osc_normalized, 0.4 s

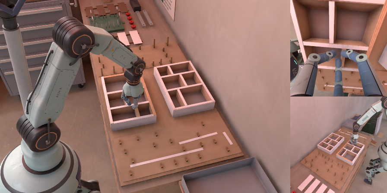R 363 205 97, -5 3 -100, 89 -45 -6, 15, tips 0 -15 146, 13 8 146, -14 7 146. Base. Camera 197 -683 1079, 17 67 -72, 97 -25 0

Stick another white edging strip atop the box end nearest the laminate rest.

[0.401, -0.356, -0.005, -0.016, -0.015, -0.429, 0.78, 0.000, 0.000, 0.000, 0.000, 0.000, 0.000, 0.000, 0.000, 0.000, 0.000, 0.000, 0.000]
